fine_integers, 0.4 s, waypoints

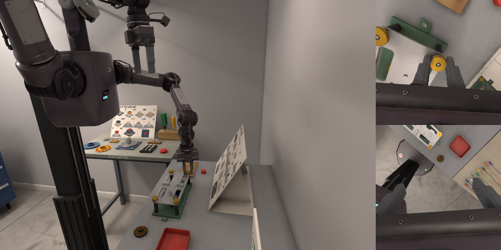R 333 -138 606, 0 0 -100, 59 -81 0, 110. L 432 110 81, -1 0 -100, 97 23 -1, 24. Base. Camera 520 -808 622, -8 95 -30, 100 7 -5
33320,-13782,60558,29845,9775,10,11000,43184,11028,8149,-19482,-24568,80,2366,0,0,0

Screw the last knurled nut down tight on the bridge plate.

33371,-13726,60547,29841,9775,0,11000,43291,10992,8183,-19776,-24316,94,3364,1,-8,4
